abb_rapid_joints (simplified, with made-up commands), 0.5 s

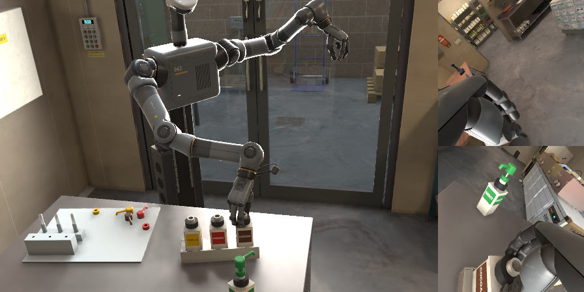R joints 48 14 -43 57 6 -95 104, 685 -183 1020, 0 0 -100, 38 -92 0, 41, tips 10 17 123, 26 75 125, 6 74 125, -14 43 57. L joints -25 81 54 118 74 -91 37, 427 538 1379, 0 0 -100, -90 -44 0, 5, tips 17 -36 124, 24 -57 125, 6 -57 125, -13 -40 67. Torso joints 856. Base. Camera 1709 -929 1906, -76 49 -43, 57 82 -7
T_ROB_R: MoveAbsJ [47.6,14.5,-42.5,56.8,6.4,-94.9,104.0], v10, fine, tool0;
T_ROB_R: g_MoveTo 41.3;
T_ROB_R: Set_thumb [9.5,16.6,123.2];
T_ROB_R: Set_index [26.0,74.6,124.8];
T_ROB_R: Set_middle [5.6,74.3,125.0];
T_ROB_R: Set_ring [-13.6,42.8,56.5];
T_ROB_L: MoveAbsJ [-25.4,80.6,54.1,118.3,73.9,-90.8,36.7], v10, fine, tool0;
T_ROB_L: g_MoveTo 4.8;
T_ROB_L: Set_thumb [17.1,-36.0,123.6];
T_ROB_L: Set_index [24.4,-57.4,124.9];
T_ROB_L: Set_middle [5.6,-57.3,124.7];
T_ROB_L: Set_ring [-13.1,-40.3,66.7];
Set_torso [856.0];
Set_base [0.0,0.0,0.0];

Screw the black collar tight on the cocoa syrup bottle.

T_ROB_R: MoveAbsJ [39.5,26.6,-45.0,75.4,10.0,-79.0,79.0], v150, fine, tool0;
T_ROB_R: g_MoveTo 49.8;
T_ROB_R: Set_thumb [16.2,13.0,123.3];
T_ROB_R: Set_index [26.2,80.2,124.8];
T_ROB_R: Set_middle [5.6,79.7,125.0];
T_ROB_R: Set_ring [-13.3,40.5,65.7];
T_ROB_L: MoveAbsJ [-25.4,80.6,54.0,118.2,73.9,-90.7,36.6], v10, fine, tool0;
T_ROB_L: g_MoveTo 4.9;
T_ROB_L: Set_thumb [17.2,-36.0,123.6];
T_ROB_L: Set_index [24.4,-56.9,124.8];
T_ROB_L: Set_middle [5.6,-57.7,124.9];
T_ROB_L: Set_ring [-13.1,-40.6,67.0];
